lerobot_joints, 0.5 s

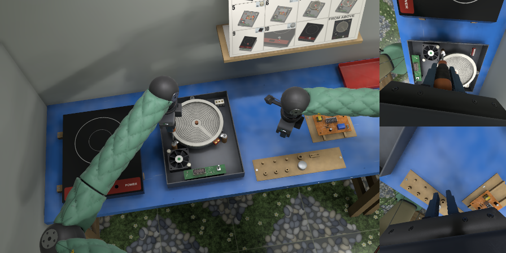R joints 65 43 -81 116 -111 90 23, 656 -119 118, 0 0 -100, 75 -66 0, 17. L joints 60 49 -61 107 72 -100 124, 753 266 207, 0 0 -100, 96 -30 0, 29. Torso joints 767. Base. Camera 105 317 1415, 46 -8 -89, -26 -96 -5
{"right_j1.pos": 64.8, "right_j2.pos": 42.7, "right_j3.pos": -81.0, "right_j4.pos": 115.8, "right_j5.pos": -110.6, "right_j6.pos": 90.4, "right_j7.pos": 23.2, "right_grip.pos": 16, "left_j1.pos": 59.9, "left_j2.pos": 48.9, "left_j3.pos": -60.9, "left_j4.pos": 107.1, "left_j5.pos": 72.5, "left_j6.pos": -100.5, "left_j7.pos": 124.3, "left_grip.pos": 26, "t1.pos": 766.9, "forward.pos": 0.0, "left.pos": 0.0, "turn_left.pos": 0.0}

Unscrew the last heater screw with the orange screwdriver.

{"right_j1.pos": 64.8, "right_j2.pos": 42.7, "right_j3.pos": -81.1, "right_j4.pos": 115.8, "right_j5.pos": -110.6, "right_j6.pos": 90.4, "right_j7.pos": 23.2, "right_grip.pos": 16, "left_j1.pos": 63.6, "left_j2.pos": 50.0, "left_j3.pos": -65.9, "left_j4.pos": 106.9, "left_j5.pos": 74.4, "left_j6.pos": -97.6, "left_j7.pos": 62.4, "left_grip.pos": 0, "t1.pos": 767.1, "forward.pos": 0.0, "left.pos": 0.0, "turn_left.pos": 0.0}
